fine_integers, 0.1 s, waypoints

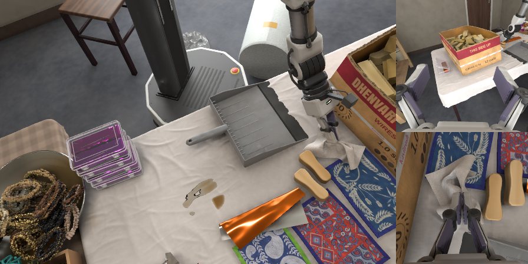R 662 -432 73, 52 -38 -77, -48 -87 10, 2. L 626 363 392, 43 -90 -7, -89 -41 -18, 96. Camera 572 -900 841, -29 42 -86, 92 37 -14
66249,-43164,7282,26545,-6363,9213,180,62602,36285,39194,15359,-11725,16056,9600

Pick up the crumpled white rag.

62898,-45593,14282,26633,-6408,9197,29,62571,36291,39210,15367,-11737,16065,9600
